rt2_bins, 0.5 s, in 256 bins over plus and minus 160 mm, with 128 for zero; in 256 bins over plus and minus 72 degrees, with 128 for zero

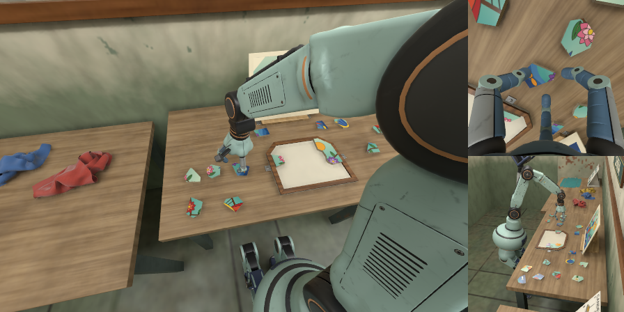R 371 134 59, 0 7 -100, 98 17 1, 57, tips 0 -36 146, 31 19 146, -31 19 146. Base. Head -10 55. Camera 50 197 561, 57 -10 -82, -17 -98 0

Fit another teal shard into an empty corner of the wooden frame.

0 125 228 120 122 128 104 152 128 128 128 128 128 128 128 128 128 128 128 128 128 128
